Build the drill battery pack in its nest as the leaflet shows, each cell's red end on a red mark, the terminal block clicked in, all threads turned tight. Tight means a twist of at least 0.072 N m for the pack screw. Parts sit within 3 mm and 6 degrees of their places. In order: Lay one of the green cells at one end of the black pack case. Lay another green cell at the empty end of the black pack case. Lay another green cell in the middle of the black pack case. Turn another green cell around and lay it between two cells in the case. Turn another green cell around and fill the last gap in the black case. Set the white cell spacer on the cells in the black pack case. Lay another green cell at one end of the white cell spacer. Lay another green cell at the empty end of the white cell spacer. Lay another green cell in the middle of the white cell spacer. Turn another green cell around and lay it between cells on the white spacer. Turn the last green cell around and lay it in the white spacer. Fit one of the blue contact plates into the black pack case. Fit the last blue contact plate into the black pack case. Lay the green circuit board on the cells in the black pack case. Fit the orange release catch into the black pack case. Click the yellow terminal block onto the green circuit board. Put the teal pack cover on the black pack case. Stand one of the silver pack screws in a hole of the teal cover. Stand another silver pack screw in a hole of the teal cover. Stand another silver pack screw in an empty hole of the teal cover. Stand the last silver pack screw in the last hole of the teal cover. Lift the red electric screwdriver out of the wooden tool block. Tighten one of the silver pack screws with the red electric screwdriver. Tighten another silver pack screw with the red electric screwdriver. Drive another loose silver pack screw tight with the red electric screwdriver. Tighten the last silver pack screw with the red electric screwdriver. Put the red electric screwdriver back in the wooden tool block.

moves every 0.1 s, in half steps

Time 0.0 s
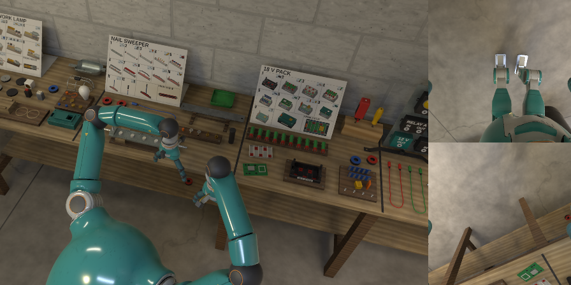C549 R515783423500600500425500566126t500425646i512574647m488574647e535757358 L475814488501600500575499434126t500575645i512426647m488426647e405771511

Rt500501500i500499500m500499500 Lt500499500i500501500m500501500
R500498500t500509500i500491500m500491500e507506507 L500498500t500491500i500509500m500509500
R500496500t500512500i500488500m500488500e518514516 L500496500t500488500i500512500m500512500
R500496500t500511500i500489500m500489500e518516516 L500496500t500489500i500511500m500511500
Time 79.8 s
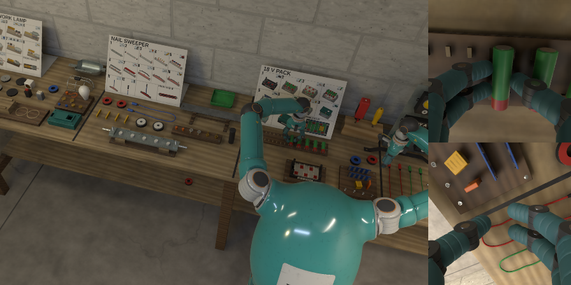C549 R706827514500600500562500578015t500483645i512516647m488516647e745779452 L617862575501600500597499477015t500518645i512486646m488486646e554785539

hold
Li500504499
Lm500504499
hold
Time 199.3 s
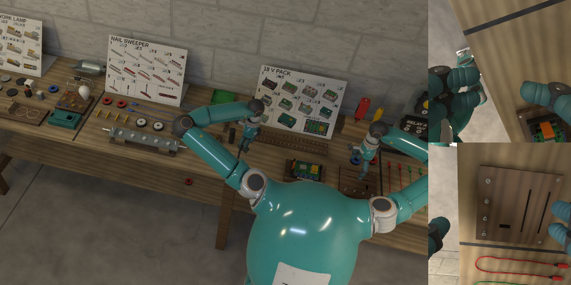C549 R673826507500600500508500600095t500443646i512556647m488555647e734782469 L555826531500600501557499582033t500526629i512476631m488476631e486766499

B500515500
B500517500
B500518500
B500519501
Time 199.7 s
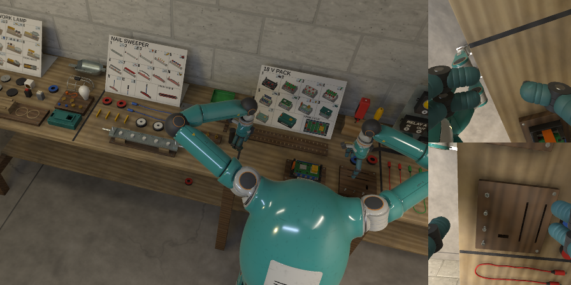C549 R666826509500600500508500600095t500443646i512556647m488555647e727782471 L548826532501600501557499582033t500526629i512476631m488476631e479766501

B500521501
B500523500
B500525500
B500526500
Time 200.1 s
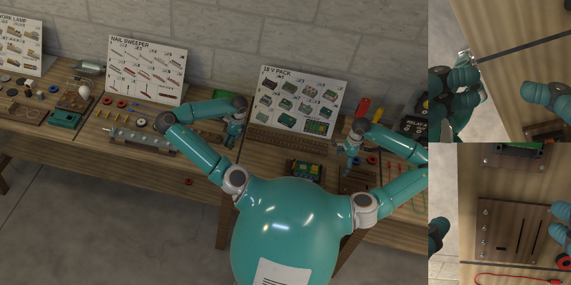C549 R656826511500600500508500600095t500443646i512556647m488555647e718782473 L538826535501600501557499582033t500526629i512476631m488476631e470766503

B500527500
B500529500
B499530500
B499532501
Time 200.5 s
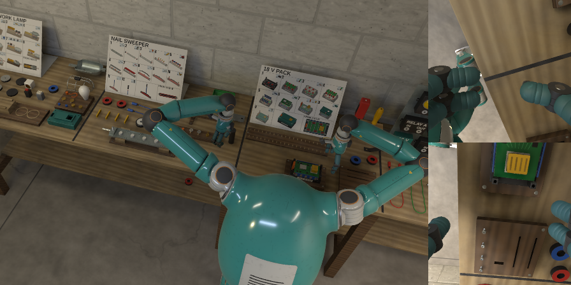C549 R644826514500600500508500600095t500443646i512556647m488555647e706782476 L526826537501600501557499582033t500526629i512476631m488476631e458766506

B500533501
B500534500
B500534500
B500535500
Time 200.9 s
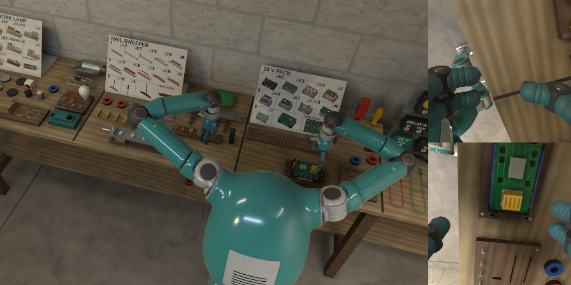C549 R629826518500600500508500600095t500443646i512556647m488555647e691782479 L511826541501600501557499582033t500526629i512476631m488476631e443766509

B500536500
B500538500
B500539501
B500539501
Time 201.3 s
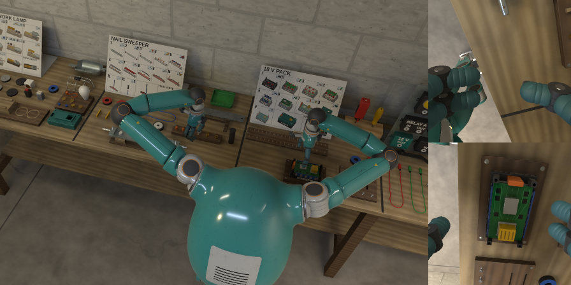C549 R613826521500600500508500600095t500443646i512556647m488555647e675782483 L496826544501600501557499582033t500526629i512476631m488476631e427766513

B500539500
B500539500
B500540500
B500541501
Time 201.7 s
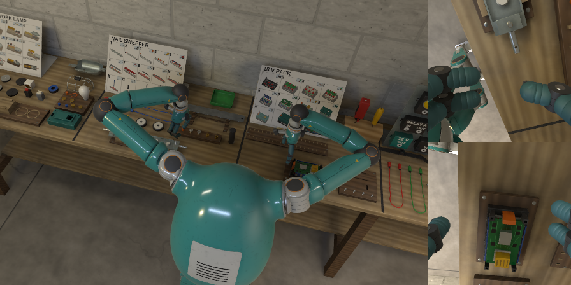C549 R597826525500600500508500600095t500443646i512556647m488555647e659782487 L479826548500600501557499582033t500526629i512476631m488476631e411766517

B500541501
B499541500
B499541500
B500541500
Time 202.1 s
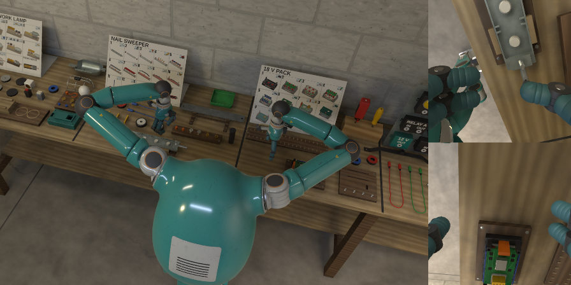C549 R579826529500600500508500600095t500443646i512556647m488555647e641782492 L461826552501600501557499582033t500526629i512476631m488476631e393766520

B500541501
B500540501
B500540500
B500540500
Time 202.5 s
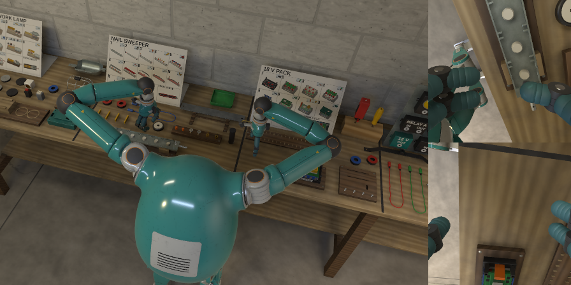C549 R562826534500600500507500600095t500443646i512556647m488555647e624782496 L444826556501600501557499582033t500526629i512476631m488476631e376766524

B500539500
B500539501
B500538501
B500537500
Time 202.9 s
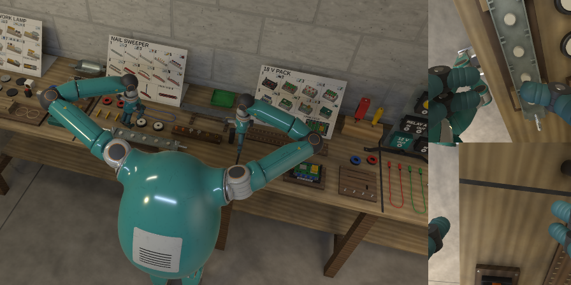C549 R545826538501600500507500600095t500443646i512556647m488555647e607782500 L427826560501600501556499583033t500526629i512476631m488476631e359766528

B500537500
B500536500
B500535500
B500534500
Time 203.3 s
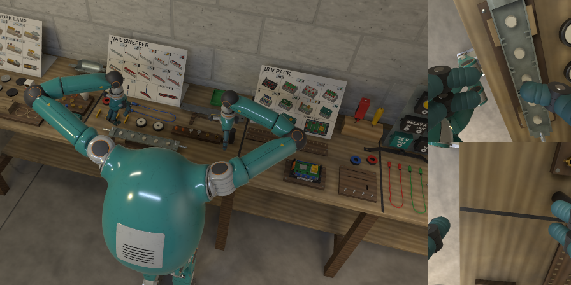C549 R530826541501600500507500600095t500443646i512556647m488555647e592782503 L412826564501600501556499583033t500526629i512476631m488476631e344766532

B500533501
B499532501
B499530500
B500528500
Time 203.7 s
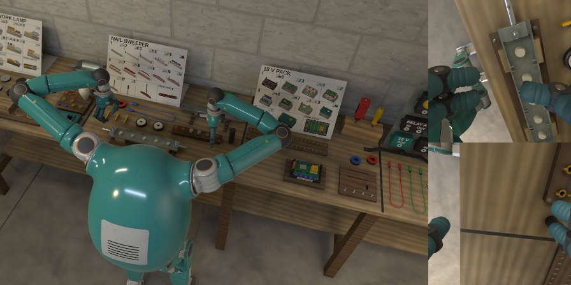C549 R516826544501600500507500600095t500443646i512556647m488555647e578782506 L398826566501600501556499583033t500526629i512476631m488476631e330766534

B500527500
B500527500
B500525500
B500523501
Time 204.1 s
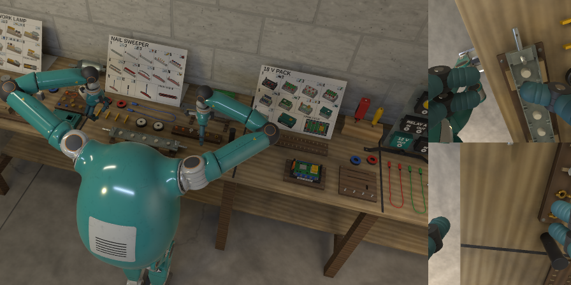C549 R504826547501600500507500600095t500443646i512556647m488555647e567782509 L386826569501600501556499583033t500526629i512476631m488476631e319766537

B500522501
B500520500
B500518500
B500516500
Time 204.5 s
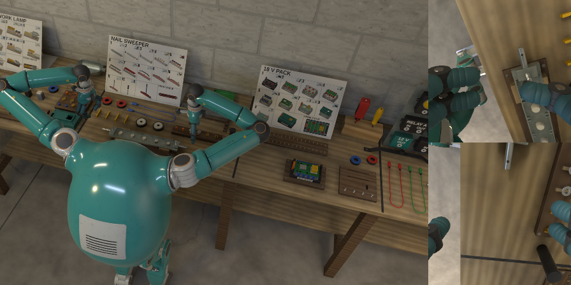C549 R496826549501600500507500600095t500443646i512556647m488555647e558782511 L378826571501600501556499583033t500526629i512476631m488476631e310766539

B500515500
B500513500
B500511500
B500509500
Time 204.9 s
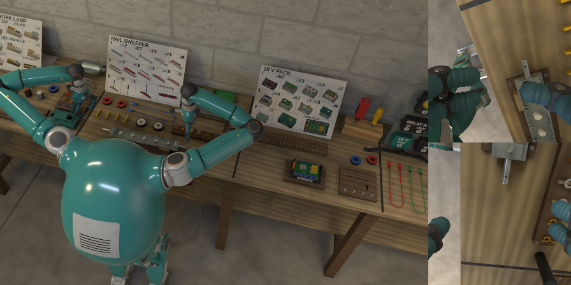C549 R490826550501600500507500600095t500443646i512556647m488555647e553782513 L372826572501600501556499583033t500526629i512476631m488476631e304766540

B500508500
B500506500
B500504500
hold
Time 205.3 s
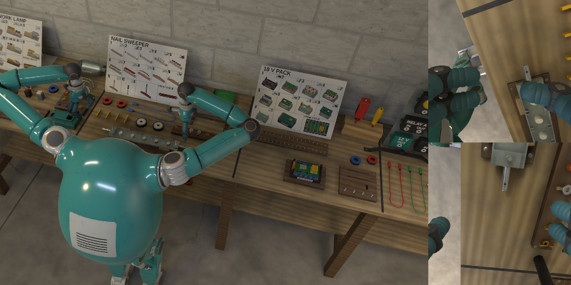C549 R488826551501600500507500600095t500443646i512556647m488555647e550782513 L370826573501600501556499583033t500526629i512476631m488476631e302766541

hold
B500501500
B500504500
B500506500
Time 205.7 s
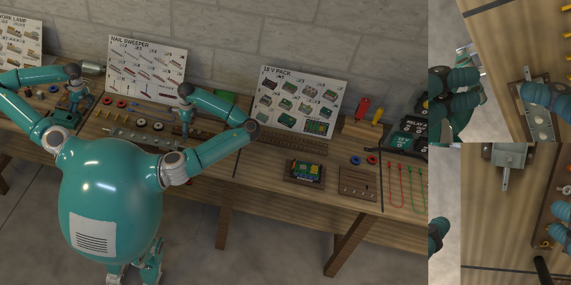C549 R487826551500600500507500600095t500443646i512556647m488555647e549782513 L369826573500600501556499583033t500526629i512476631m488476631e301766541

B500508500
B500510500
B500512500
B500513500
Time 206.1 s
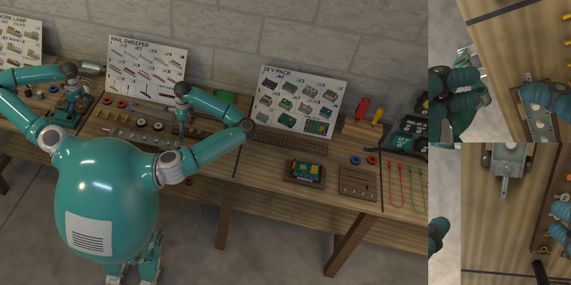C549 R484826552500600500507500600095t500443646i512556647m488555647e545782514 L366826574500600501556499583033t500526629i512476631m488476631e297766542

B500515500
B500516500
B500518500
B500520500
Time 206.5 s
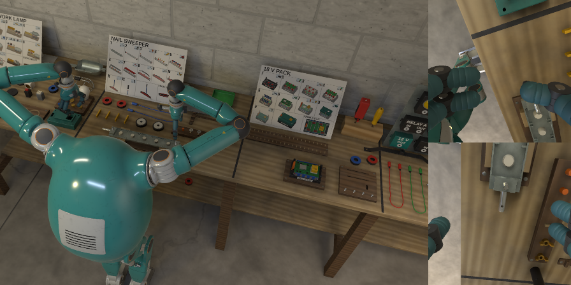C549 R476826553500600500507500600095t500443646i512556647m488555647e539782516 L358826575500600501556499583033t500526629i512476631m488476631e290766543

B500522500
B500523500
B500525500
B500526500
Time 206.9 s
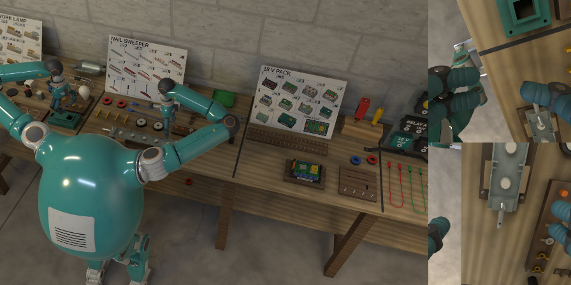C549 R466826555500600500507500600095t500443646i512556647m488555647e529782518 L348826578501600501556499583033t500526629i512476631m488476631e280766545

B500527500
B500529500
B499531500
B499531500
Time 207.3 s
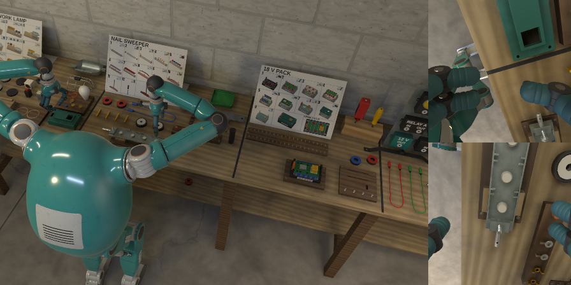C549 R456826558500600500507500600095t500443646i512556647m488555647e516782521 L338826580500600501556499583033t500526629i512476631m488476631e268766548

B500532500
B500533500
B500535500
B500536500
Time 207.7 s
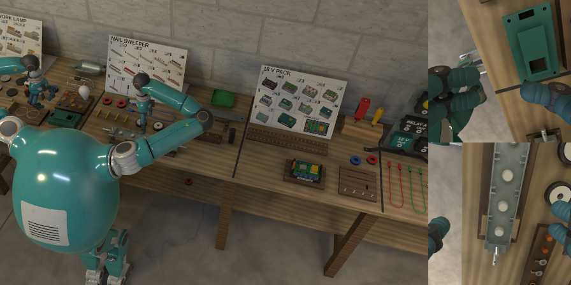C549 R442826561500600500507500600095t500443646i512556647m488555647e502782524 L324826583500600501556499583033t500526629i512476631m488476631e254766551

B500537500
B500537500
B500538500
B500539500
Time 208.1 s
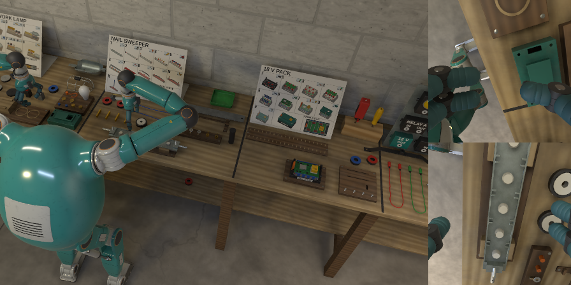C549 R424826565500600500507500600095t500443646i512556647m488555647e486782528 L306826587500600501556499583033t500526629i512476631m488476631e238766555

B500540500
B500540500
B500540500
B500541500
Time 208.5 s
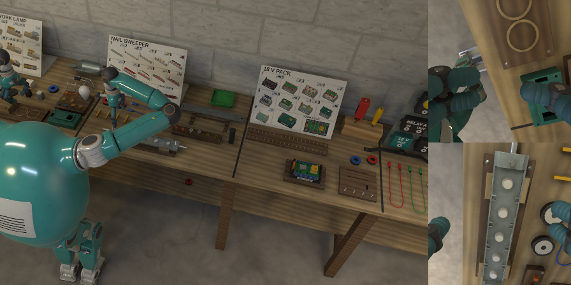C549 R407826569500600500507500600095t500443646i512556647m488555647e469782531 L289826591501600501556499583033t500526629i512476631m488476631e221766559

B500541500
B499541500
B499541500
B500540500
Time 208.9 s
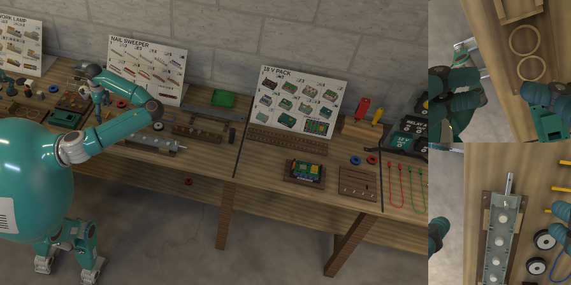C549 R389826573501600500507500600095t500443646i512556647m488555647e452782535 L271826595501600501556499583033t500526629i512476631m488476631e204766562

B500541500
B500540500
B500540500
B500540500
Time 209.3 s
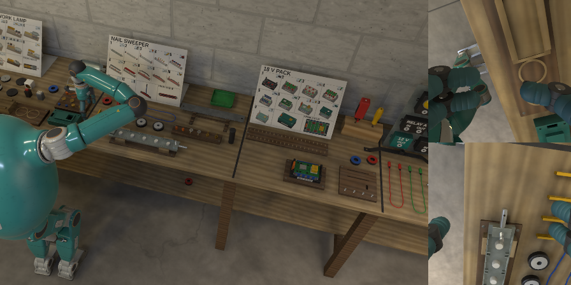C549 R372826577501600500507500600095t500443646i512556647m488555647e435782539 L254826599501600501556499583033t500526629i512476631m488476631e186766566

B500540500
B500539500
B500538500
B500537500
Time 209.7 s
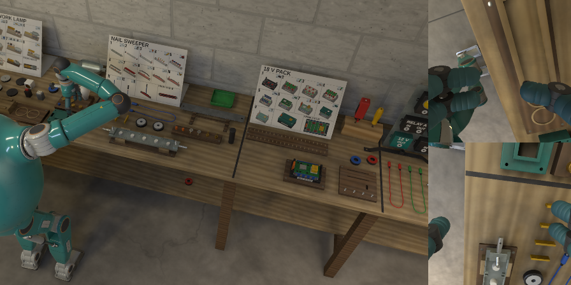C549 R356826580501600500507500600095t500443646i512556647m488555647e418782543 L238826602501600501556499583033t500526629i512476631m488476631e170766570

B500536500
B500536500
B500534500
B499533500
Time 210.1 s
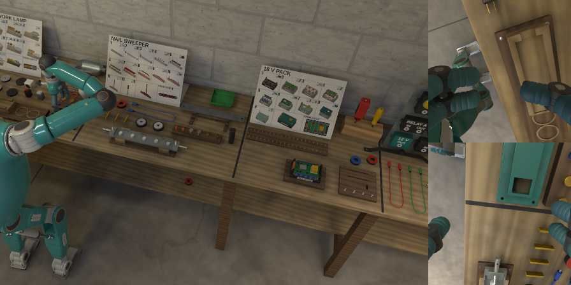C549 R340826584501600500507500600095t500443646i512556647m488555647e403782546 L222826606501600501556499583033t500526629i512476631m488476631e155766574

B499533500
B500532500
B500530500
B500529500
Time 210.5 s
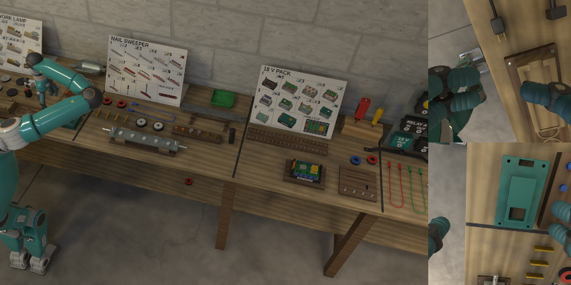C549 R327826587501600500507500600095t500443646i512556647m488555647e389782549 L209826609501600501556499583033t500526629i512476631m488476631e141766577

B500527500
B500525500
B500524501
B500523500
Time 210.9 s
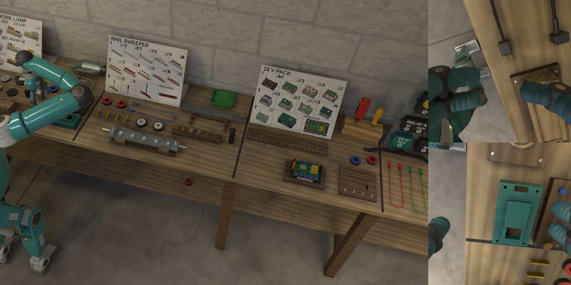C549 R316826589501600500507500600095t500443646i512556647m488555647e378782552 L198826611501600501556499583033t500526629i512476631m488476631e130766579

B500522500
B500520500
B500518500
B500516500
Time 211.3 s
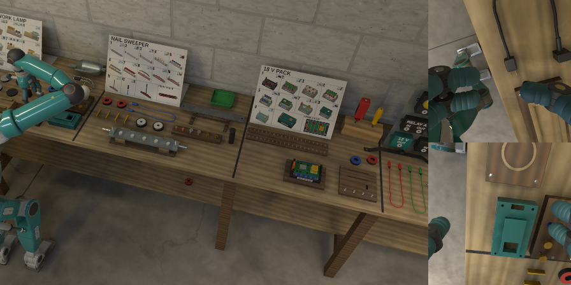C549 R307826591501600500507500600095t500443646i512556647m488555647e370782554 L189826613501600501556499583033t500526629i512476631m488476631e121766581

B500514500
B500512500
B500511500
B500509500
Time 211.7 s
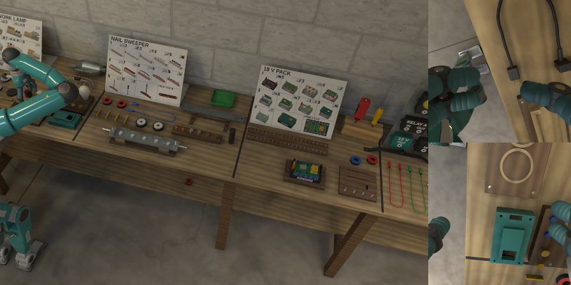C549 R302826592501600500507500600095t500443646i512556647m488555647e364782555 L184826614501600501556499583033t500526629i512476631m488476631e116766582

B500507500
B500505500
B500504500
hold
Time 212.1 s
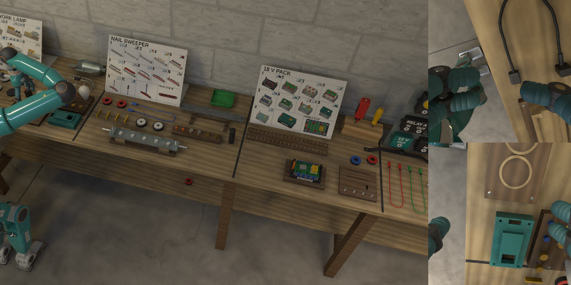C549 R300826593501600500507500600095t500443646i512556647m488555647e362782556 L182826615501600501556499583033t500526629i512476631m488476631e114766583

hold
hold
R513508501500502500500
R527518503500504500500
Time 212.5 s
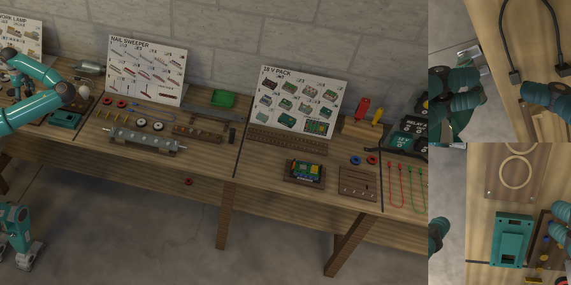C549 R300826593501600500507500600095t500443646i512556647m488555647e362782555 L181826615501600501556499583033t500526629i512476631m488476631e113766583

R551536504500508500500
R574552505500510500500
R589564506500512500500
R599568507500514500500
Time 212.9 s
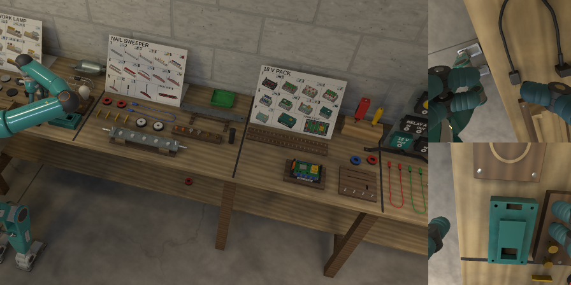C549 R312835594500600500513500599095t500443646i512556647m488556647e368785543 L181826615501600501556499583033t500526629i512476631m488476631e113766583

R594564507500514500500
R584558506501514499500
R560542506501510499500
R536524503
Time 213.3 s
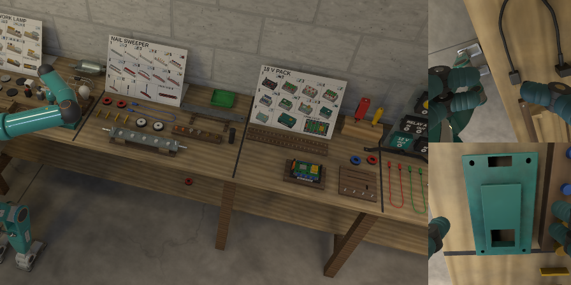C549 R332848595500600499524500597095t500443646i512556647m488556647e371787532 L181826615501600501556499583033t500526629i512476631m488476631e113766583

R516510501
R504504501500502500500
hold
hold
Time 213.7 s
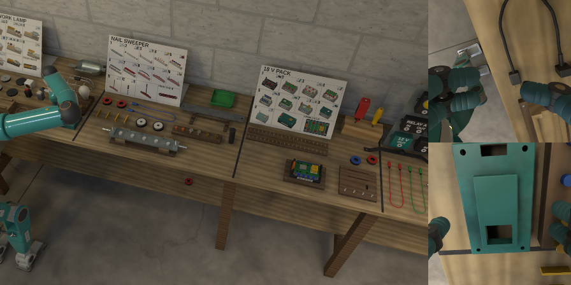C549 R335850596500600500525500597095t500443646i512556647m488556647e371787531 L181826615501600501556499583033t500526629i512476631m488476631e113766583

hold
hold
R500508497
R500520497
R500536497e503504497
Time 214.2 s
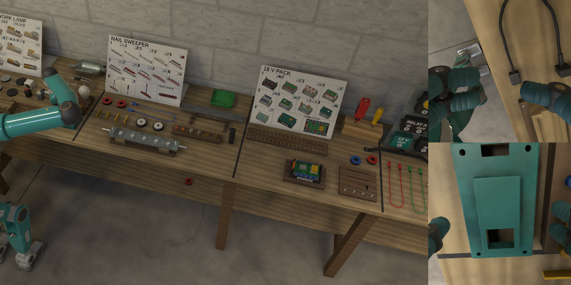C549 R335853595500600500525500597095t500443646i512556647m488556647e371788531 L181826615501600501556499583033t500526629i512476631m488476631e113766583

R499544499501498501500e500508503
R500538500e500510503
R500526500
R500512500
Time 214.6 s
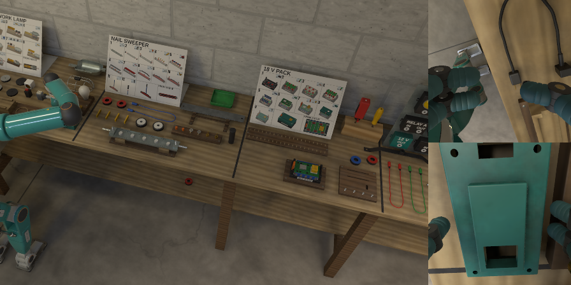C549 R335860595500600501524499597094t500443646i512554647m488554646e372789531 L181826615501600501556499583033t500526629i512476631m488476631e113766583

Rm500502500
Ri500502500
Rt500507500i500496500m500496500
Rt500506500i500495500m500495500
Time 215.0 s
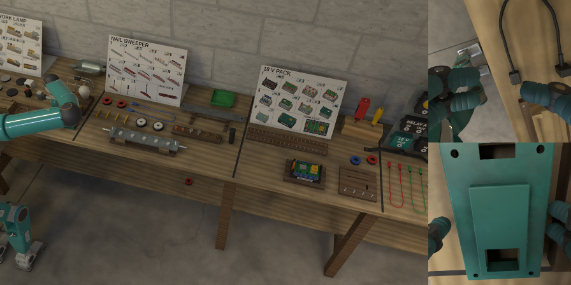C549 R335861595500600501524499597089t500446646i512552647m488552647e372789531 L181826615501600501556499583033t500526629i512476631m488476631e113767583

hold
Rt500502500i500495500m500495500
Ri500495500m500495500
Rt500502500i500495500m500495500
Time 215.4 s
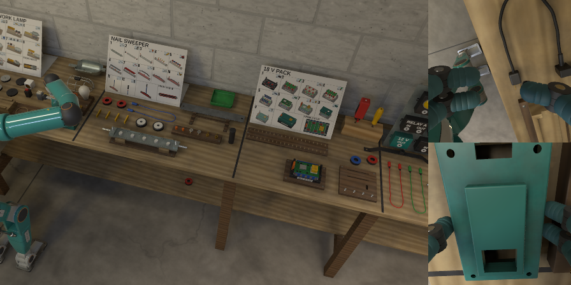C549 R335861595500600500524500597082t500449646i512547647m488547647e372790532 L181826615501600501556499583033t500526629i512476631m488476631e113767583

Rt500499500i500499500m500499500
Rt500505500i500497500m500497500
Rt500511500i500493500m500493500
Rt500515500i500490500m500490500
hold
Rt500515499i500488499m500488499
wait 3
R500488500
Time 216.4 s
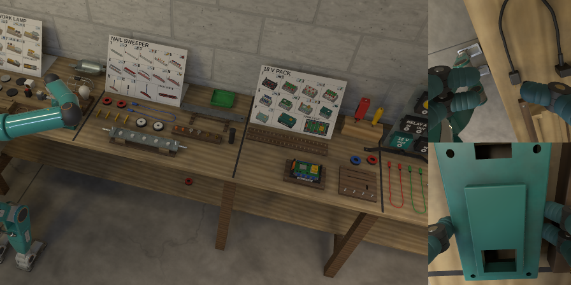C549 R335861595500600500524500597078t500450646i512546647m488546646e372790532 L181826615501600501556499583033t500526629i512476631m488476631e113767583

R494474500
R476454500501496499500
R455440496499494499500
R433428496500490500500
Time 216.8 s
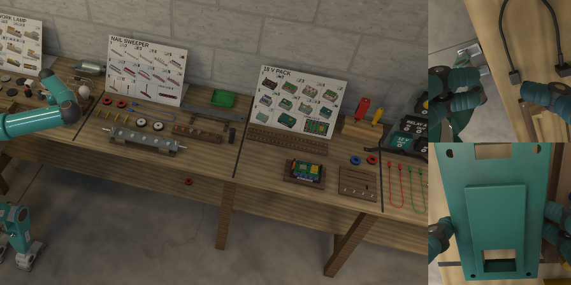C549 R330852595500600500522500598078t500450646i512546647m488546646e371788533 L181826615501600501556499583033t500526629i512476631m488476631e113766583

R421426495500488500500
R413424494500488500500
R412424495500486500500e476486568
R423434495500488500500e473480562
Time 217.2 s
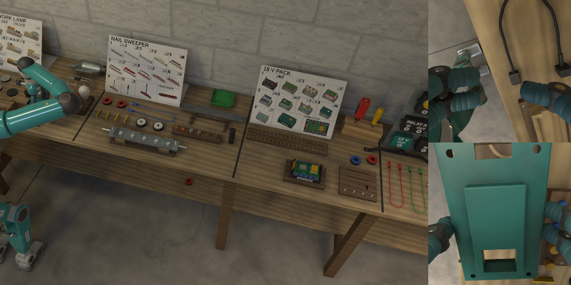C549 R312836594501600501513499599078t500450646i512546647m488546646e367785545 L181826615500600501556499583033t500526629i512476631m488476631e113766583

R433442496500490500500
R455460496499494501500
R472478498499496501500
R489490500
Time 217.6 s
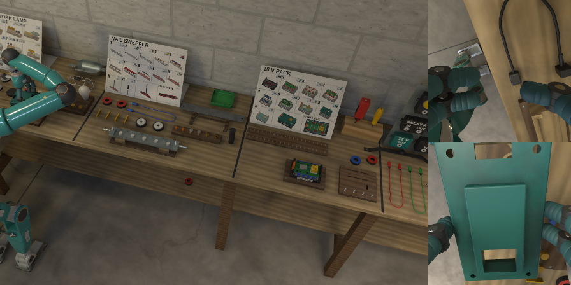C549 R301826593500600501507499600078t500450646i512546647m488546646e363782554 L181826615501600501556499583033t500526629i512476631m488476631e113766583

R497496500
hold
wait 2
B500499500
B500498500
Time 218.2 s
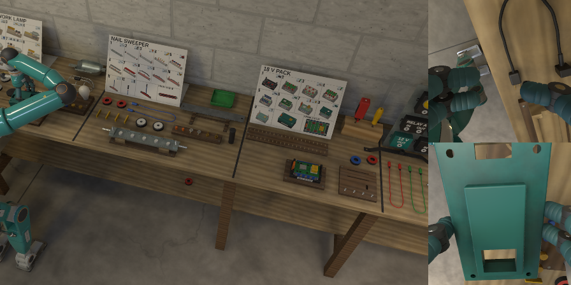C549 R300826593500600501507499600078t500450646i512546647m488546646e363782554 L181826615501600501556499583033t500526629i512476631m488476631e114766583

B500496500
B500494500
B500491500
B500490500
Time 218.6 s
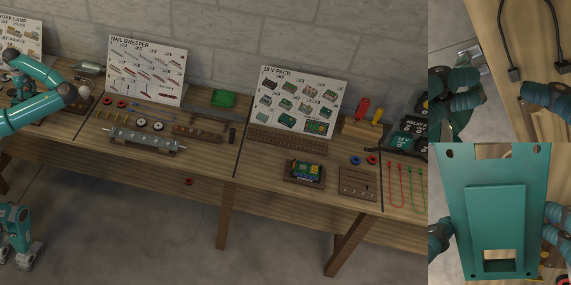C549 R302826593500600501507499600078t500450646i512546647m488546646e365782554 L183826615501600501556499583033t500526629i512476631m488476631e116766582

B500488500
B500486500
B500485500
B500483500
